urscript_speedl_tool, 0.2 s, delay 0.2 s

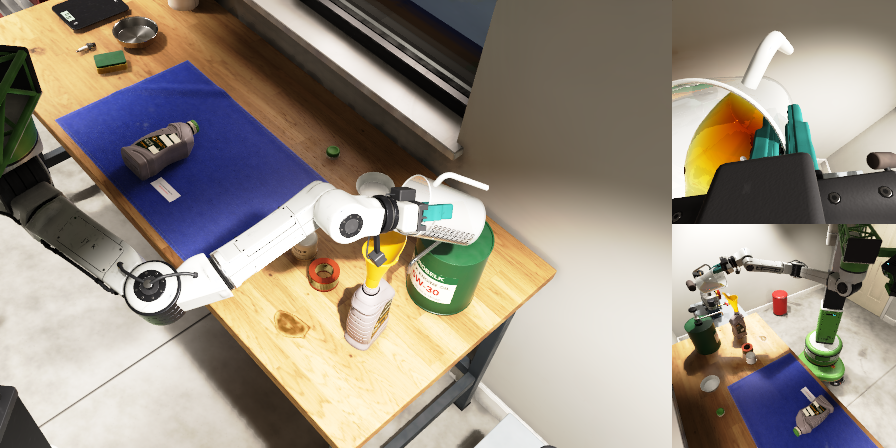R 271 989 846, 88 29 36, 47 -55 -69, 9. Camera 1496, 5 78 63, 100 -7 0

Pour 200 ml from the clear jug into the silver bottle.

speedl(in_tool([0.006, 0.000, -0.007, -0.07, 0.09, -0.02]), a=5)
rq_move(239)
